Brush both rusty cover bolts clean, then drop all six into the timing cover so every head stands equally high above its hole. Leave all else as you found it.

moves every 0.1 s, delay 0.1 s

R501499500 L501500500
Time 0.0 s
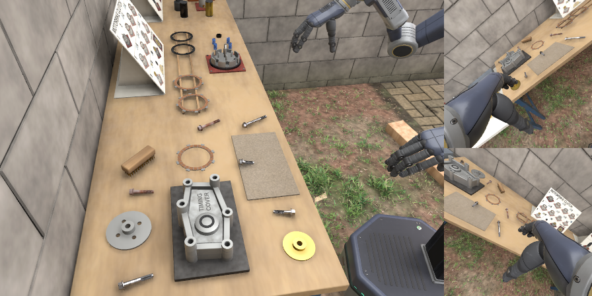C543 R576618495496600491400495492096t515488623i521606624m504606625r487607622l472604602e657621519 L610627378490599510600510501096t515512623i521394624m504394625r487393622l472396602e679645375

B502500501
B506500502
B513500504
B519500507
L498500500 B525500509
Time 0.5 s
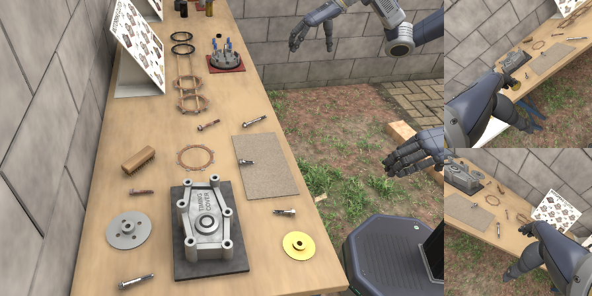C543 R572617494496600491401495491096t515488623i521606624m504606625r487607622l472604602e654621519 L607627377490599510599510502096t515512623i521394624m504394625r487393622l472396602e677645376

B531501511
B537501513
B541501515
B545501516
B549501518
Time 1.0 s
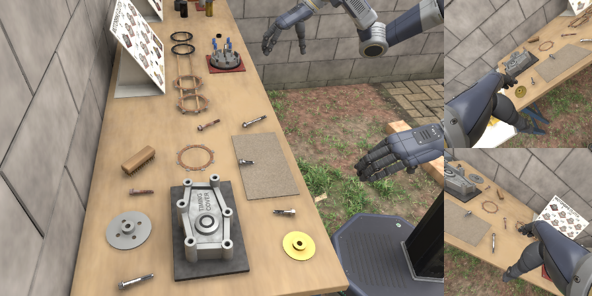C543 R549618489497600491401496486096t515488623i521606624m504606625r487607622l472604602e632621518 L590627374490599510599510507096t515512623i521394624m504394625r487393622l472396602e661645376

B552501519
B555501519
B557501520
B558501521
B558501521
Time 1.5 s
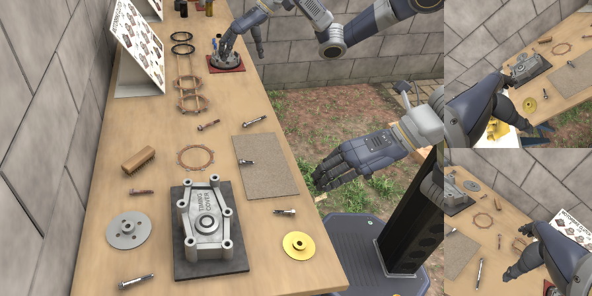C543 R512618479498600491403496478096t515488623i521606624m504606625r487607622l472604602e588621514 L562627368489599509598510515096t515512623i521394624m504394625r487393622l472396602e631645375

B557501520
B556501520
B555501520
B553501519
B549501518
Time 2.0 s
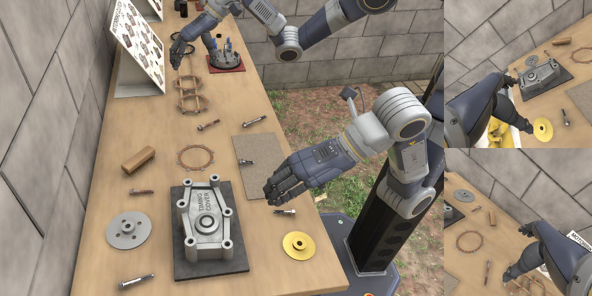C543 R481617468498600491404496471096t515488623i521606624m504606625r487607622l472604602e559621509 L539627360488599508597510522096t515512623i521394624m504394625r487393622l472396602e609645373

B545501516
B541501515
B537501513
B531500511
B525500509
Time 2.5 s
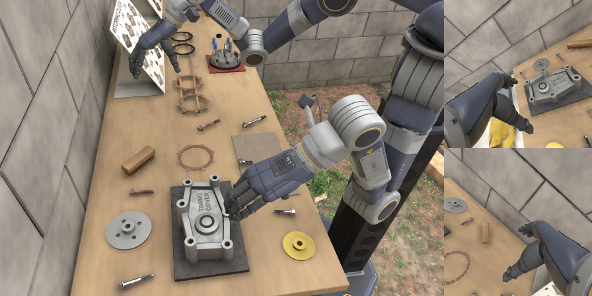C543 R454618456499600491406496465096t515488623i521606624m504606625r487607622l472604602e526621501 L519627352488599507596510528096t515512623i521394624m504394625r487393622l472396602e586645369

B519500507
B514500505
R503499500 B507500503
hold
hold
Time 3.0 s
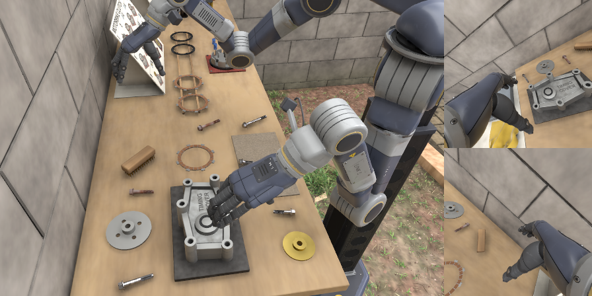C543 R448618452499600491407496464096t515488623i521606624m504606625r487607622l472604602e519622499 L514627350488599507595510529096t515512623i521394624m504394625r487393622l472396602e581645368

hold
hold
hold
hold
hold
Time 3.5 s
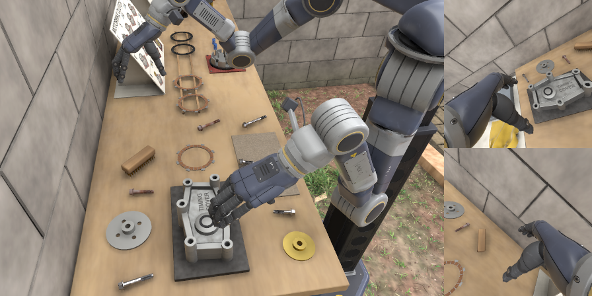C543 R448618453499600491407496464096t515488623i521606624m504606625r487607622l472604602e519621499 L514627350488599507595510529096t515512623i521394624m504394625r487393622l472396602e581645368

hold
hold
Li499500500m500507500r500502500
Li497500500m500533494r500520501l501508504
Li495500500m501556473r501552487l503537506
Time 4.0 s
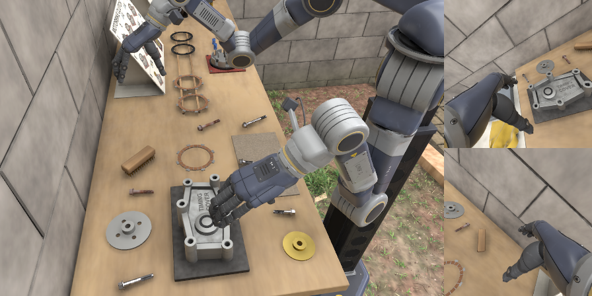C543 R448618453499600491407496464096t515488623i521606624m504606625r487607622l472604602e519621499 L514627350488599507595510529096t515512623i521394624m504398625r487395622l472396602e581645368

Li495500500m502552456r502563458l507561486
Lm502529460r502544447l507556457
Lm501509477r502516459l505528452
Lm501503492r501502485l501504471
Lm500501494r500500498l500499493
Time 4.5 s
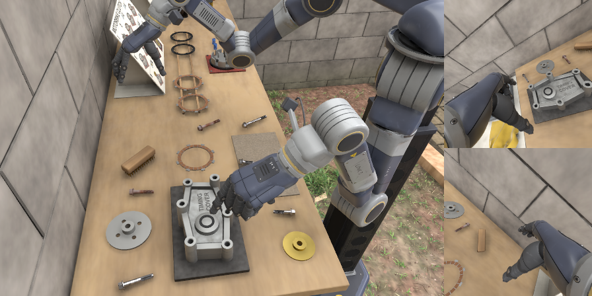C543 R448618453499600491407496464096t515488623i521606624m504606625r487607622l472604602e519621499 L514627350488599507595510529072t515512623i515395624m506456579r490460570l479462565e581645368

Lm500500496r500500498l500500498
Rt500501500i500499500m500499500r500499500 Lr500500498l500500498
R501502498500502500500t500509501i500491501m500491500r500491500l500493504 Lr500500498l500500498
R500506494501505501500t500511501i500487501m500488500r500488500l500491505 Lr500500498
R499512490501510501500t500515501i500486501m500488500r500488500l501491504
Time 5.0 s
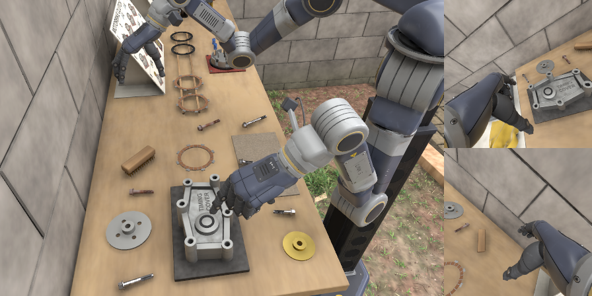C543 R448619452499600491406496466092t515493624i521600625m504601625r488601622l472601604e519622499 L514627350488599507595510529072t515512623i515395624m506457575r490460568l479461560e581645368

R499517486501515501500t500513500i500488500m500488500r500488500l501490504
R499521483502517502500t500505500i500498500m500499500r500493500l500495502
R499521482502517502500t500515500i500493500m500495500r500494500l500494502
R499521482502517502500t500502500i500500499m500499500r500497500
R498521483502517502500t500512500i500493500m500495500
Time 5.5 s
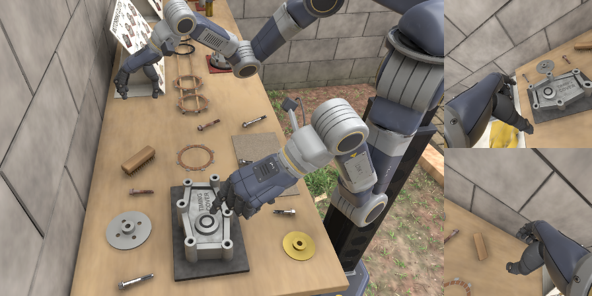C543 R447629444494600495400494494062t515511625i521586626m504590625r488587622l472589609e521626492 L514627350488599507595510529072t515512623i515395624m506457575r490460566l479461560e581645368

R498521483502517502500t500496500i500501500m500497500
R498521483502517502500i500500501m500497500
R499521483502517502500i500502500
R499521483502517502500
R498521483502517502500
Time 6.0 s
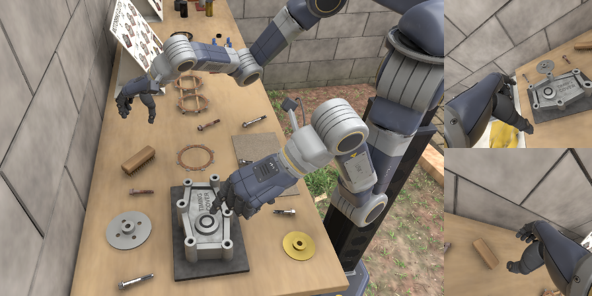C543 R445641434490599501404490526061t515509625i521585626m504586625r488586622l473588609e522628482 L514627350488599507595510529072t515512623i515395624m506457575r490460566l479461560e581645368

R498521483501517502500
R498521483501517502500
R498521483502517502500
R499520487502513501500
R500518494500507501500
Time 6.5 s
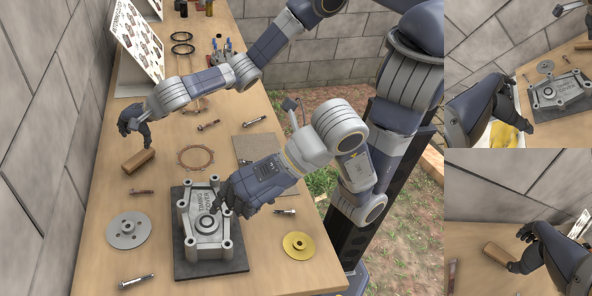C543 R443653425488599508417486555062t515509625i521585625m504586625r488586622l473588609e519624469 L514627350488599507595510529072t515512623i515395624m506457575r490460566l479461560e581645368

R501512499500503501500
hold
R501500501
hold
hold
hold
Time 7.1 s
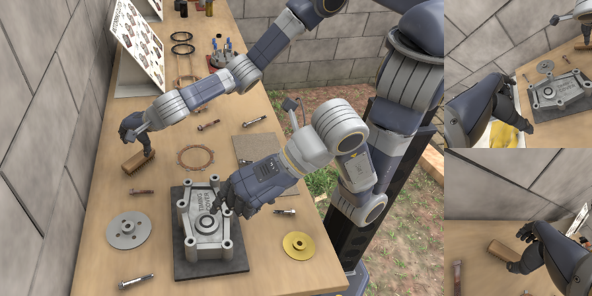C543 R443658424488599509420485558062t515509625i521585625m504586625r488586622l473588609e519624465 L514627350488599507595510529072t515512623i515395624m506457575r490460566l479461560e581645368

hold
R502498502
hold
hold
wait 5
R500506501e498499502
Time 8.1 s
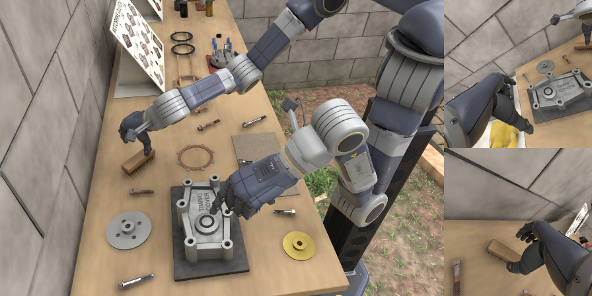C543 R444658424488599509420485558062t515509625i521585625m504586625r488586622l473588609e519624466 L514627350488599507595510529072t515512623i515395624m506457575r490460566l479461560e581645368

R500514501
R500520501
R500522501499500500500
R500519501
R501514501
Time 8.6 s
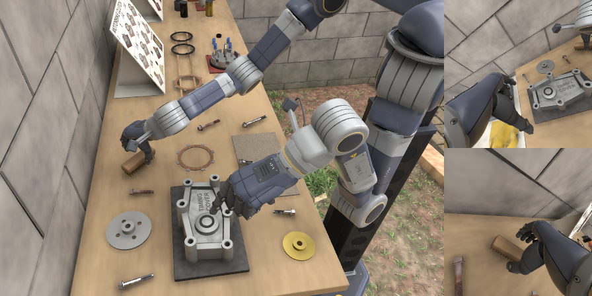C543 R443667424488599509420485558062t515509625i521585625m504586625r488586622l473588609e520625466 L514627350488599507595510529072t515512623i515395624m506457575r490460566l479461560e581645367

R501508501
hold
R501499500
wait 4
Rt500504500i500495500m500495500r500495500l500496500
hold
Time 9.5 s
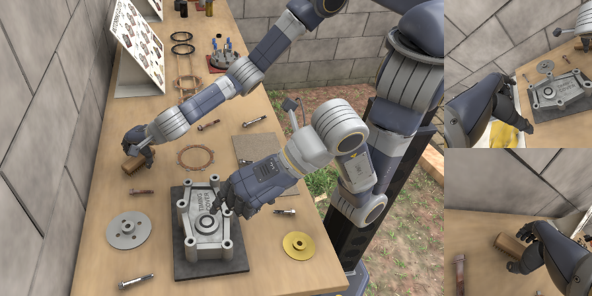C543 R443670424488599508420485558062t515509625i521585625m504585625r488586622l473587609e521626466 L514627350488599507595510529072t515512623i515395624m506457575r490460566l479461560e581645367

Rt500504500i500495500m500495500r500495500l500496500
Rt500504500i500495500m500495500r500495500l500496500
Rt500504500i500495500m500495500r500495500l500496500
Rt500504500i500495500m500495500r500495500l500496500
Rt500504500i500495500m500495500r500495500l500496500
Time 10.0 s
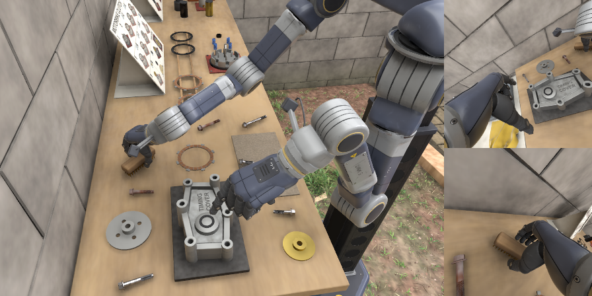C543 R443670424488599508420485558047t515515625i521577625m504577625r488577622l473580609e521626466 L514627350488599507595510529072t515512623i515395624m506457575r490460566l479461560e581645367

Rt500504500i500495500m500495500r500495500l500496500
Rt500504500i500495500m500495500r500495500l500496500
Rt500505500i500495500m500495500r500495500l500496500
Rt500505500i500495500m500495500r500495500l500496500
Rt500505500i500495500m500495500r500495500l500496500
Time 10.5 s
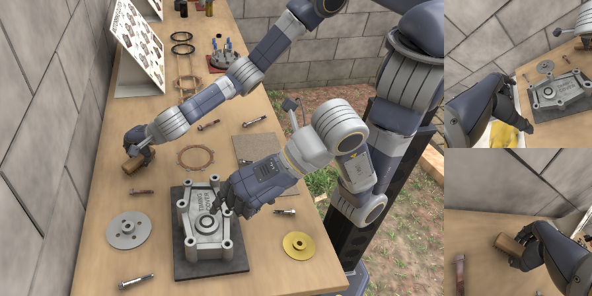C543 R443670424488599508420485558034t515521625i521570625m504570625r488570622l472574609e521626466 L514627350488599507595510529072t515512623i515395624m506457575r490460566l479461560e581645367

Rt500505500i500495500m500495500r500495500l500496500
Rt500502500i500499500m500499500r500494500l500493500
Rt501515496i500494498m500497498r500498499l500493500
Rt502527492i500488496m500495497r500496499
Rt503533488i499484495m500492497r500495498
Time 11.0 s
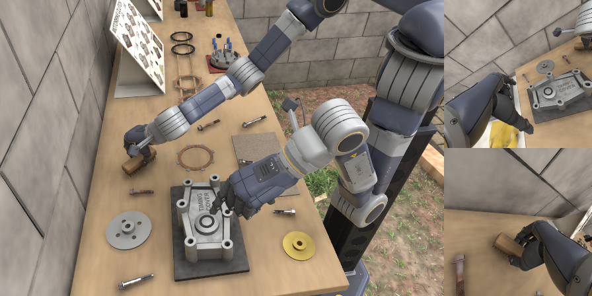C543 R443670424488599508420485558028t516524625i521567625m504566625r487566622l472565610e521626466 L514627350488599507595510529072t515512623i515395624m506457575r490460566l479461560e581645367

Rt502530489i499483495r500496499
Rt501531489i499482494m500491497r501495499l500498500
Ri500481494
hold
Rm501491497
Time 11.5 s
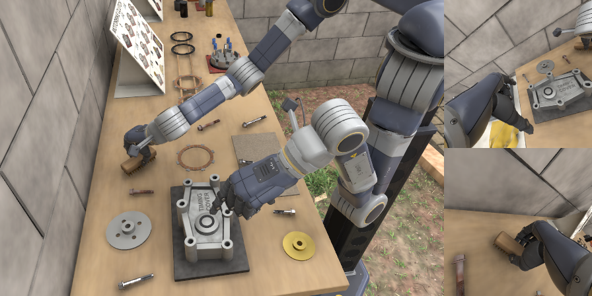C543 R443670424488599508420485558026t517525624i521567626m503566625r488565622l472563610e521626466 L514627350488599507595510529072t515512623i515395624m506457575r490460566l479461560e581645367

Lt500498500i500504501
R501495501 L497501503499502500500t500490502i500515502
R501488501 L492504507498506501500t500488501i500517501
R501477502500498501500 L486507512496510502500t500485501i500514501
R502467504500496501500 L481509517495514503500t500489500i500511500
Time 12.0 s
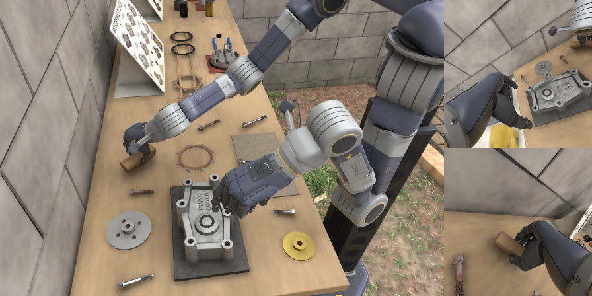C543 R443666424488599508420485558026t517525624i521567626m504566625r488565622l472562610e520625466 L511629351487599506597511523054t515502625i515410625m506457575r490460566l479461560e581645368

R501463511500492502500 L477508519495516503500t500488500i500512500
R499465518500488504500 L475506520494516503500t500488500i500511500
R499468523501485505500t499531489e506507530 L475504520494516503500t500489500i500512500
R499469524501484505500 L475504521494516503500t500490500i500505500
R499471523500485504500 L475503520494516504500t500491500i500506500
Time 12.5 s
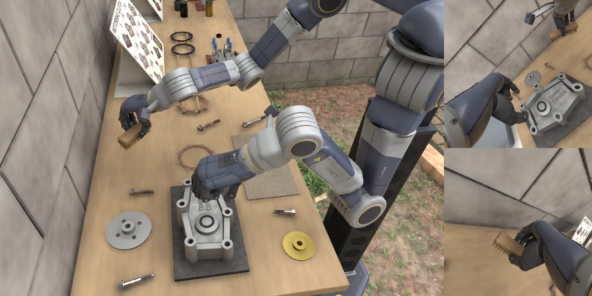C543 R442647432480598506411479540026t516525624i521567626m504566625r488565622l472562610e522628476 L497632361484599499598516492028t515485625i515427626m506457575r490460566l479461560e580645367

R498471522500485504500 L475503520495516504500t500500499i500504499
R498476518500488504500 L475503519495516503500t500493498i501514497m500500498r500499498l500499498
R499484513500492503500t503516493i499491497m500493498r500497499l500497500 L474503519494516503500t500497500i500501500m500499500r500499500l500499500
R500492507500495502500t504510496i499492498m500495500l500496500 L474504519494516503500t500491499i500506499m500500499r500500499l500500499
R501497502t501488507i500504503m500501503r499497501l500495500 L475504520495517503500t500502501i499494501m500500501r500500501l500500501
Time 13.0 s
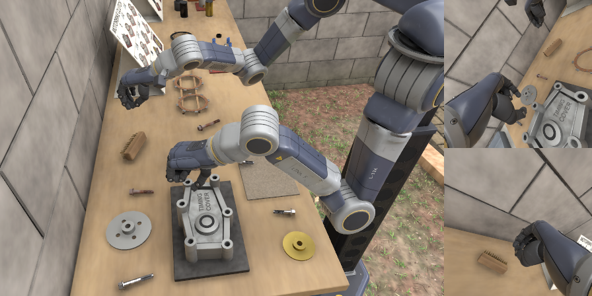C543 R440635441473596501406473519000t514548618i521555622m504556622r488560621l472561610e526631488 L482635372478597494590518460016t515476624i516435625m506456574r490460565l479460559e572643362

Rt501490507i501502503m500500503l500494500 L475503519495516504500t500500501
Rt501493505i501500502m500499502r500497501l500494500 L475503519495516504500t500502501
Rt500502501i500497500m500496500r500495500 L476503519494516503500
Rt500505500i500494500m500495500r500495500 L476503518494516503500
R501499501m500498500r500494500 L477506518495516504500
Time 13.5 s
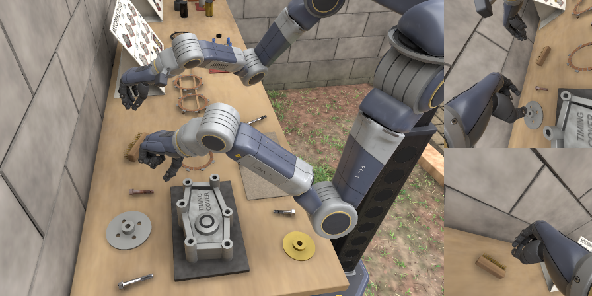C543 R441635441472596500406473519000t515540624i521555625m504554625r487555622l472553610e527631488 L467637382471595491572516432017t515476625i515431625m506457574r490460566l478461560e560639356

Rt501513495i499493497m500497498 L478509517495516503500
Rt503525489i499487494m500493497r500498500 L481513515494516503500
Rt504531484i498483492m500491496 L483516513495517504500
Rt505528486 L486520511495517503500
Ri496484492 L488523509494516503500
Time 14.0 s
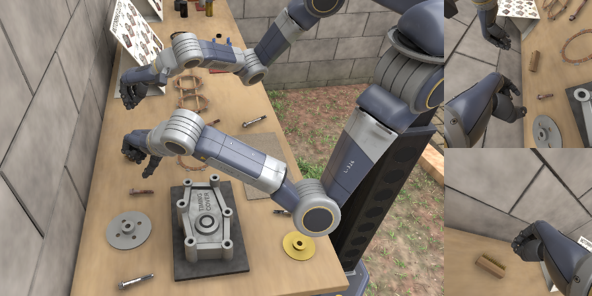C543 R441635442472596500406473519000t515551622i524551625m503550624r487551622l472553610e527631488 L455644390463593492546511412017t515476625i515431625m506457574r490460566l478461560e551633354

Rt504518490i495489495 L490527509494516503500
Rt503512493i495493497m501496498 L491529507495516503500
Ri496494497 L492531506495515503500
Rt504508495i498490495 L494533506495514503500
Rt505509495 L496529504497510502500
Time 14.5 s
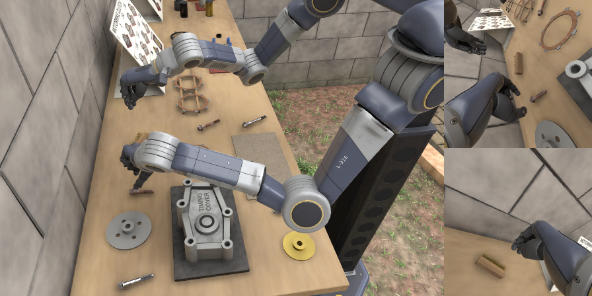C543 R441635442472596500406473519000t514562616i521546623m504546622r487551622l472553610e527631488 L448662395456590495515501401017t515476625i515431625m506457574r490460566l478461560e545630354

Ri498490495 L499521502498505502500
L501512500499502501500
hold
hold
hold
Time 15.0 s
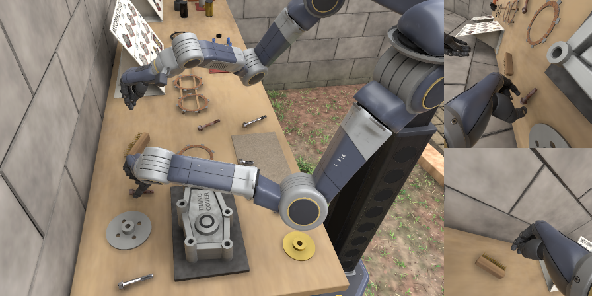C543 R441635442472596500406473519000t514563616i522546623m504546622r487551622l472553610e527631488 L448669395455589495510500400017t515476625i515431625m506457574r490460566l478461560e545630355

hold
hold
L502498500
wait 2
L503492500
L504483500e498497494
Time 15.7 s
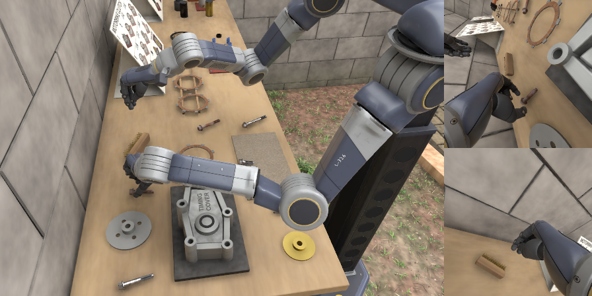C543 R441635442472596500406473519000t514563616i522546623m504546622r487551622l472553610e527631488 L448668395455589495510500400017t515476625i515431625m506457574r490460566l478461560e545630355

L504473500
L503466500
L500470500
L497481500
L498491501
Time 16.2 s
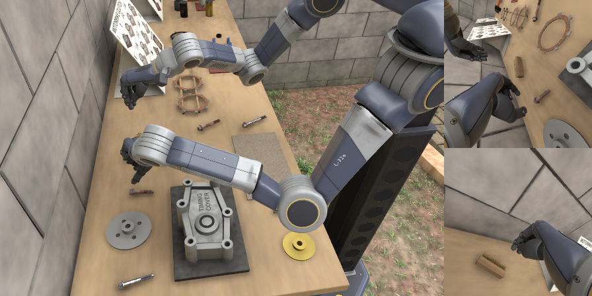C543 R441635442472596500406473519000t514563616i522546623m504546622r487551622l472553610e526631488 L449654395455589495510500400017t515476625i515431625m506457574r490460566l478461560e543628352

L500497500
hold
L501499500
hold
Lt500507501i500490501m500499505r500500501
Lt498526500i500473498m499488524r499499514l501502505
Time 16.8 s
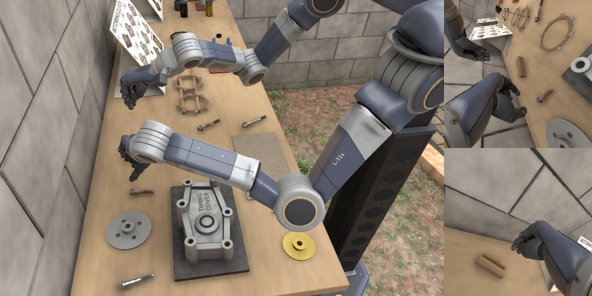C543 R441635442472596500406473519000t514563616i522546623m504546622r487551622l472553610e526631488 L448653395455589495510500400017t515476625i515431625m506457574r490460566l478461560e541627352

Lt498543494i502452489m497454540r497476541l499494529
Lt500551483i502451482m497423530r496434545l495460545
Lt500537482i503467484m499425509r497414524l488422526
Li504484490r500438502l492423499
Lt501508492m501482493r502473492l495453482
